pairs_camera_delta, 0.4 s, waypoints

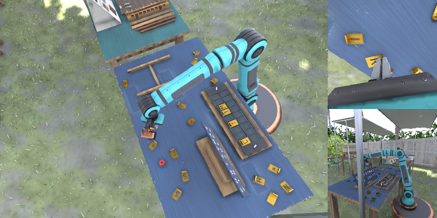R -46 94 1105, 10 48 87, 97 15 -20, 3. Base. Camera 1918, -10 -48 -87

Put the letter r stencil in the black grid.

position x=+112 y=-52 z=-22 rotation rx=+3.8 ry=+18.1 rz=+32.6 grip=-3 | base forward=+0 left=+0 turn_left=+0.0
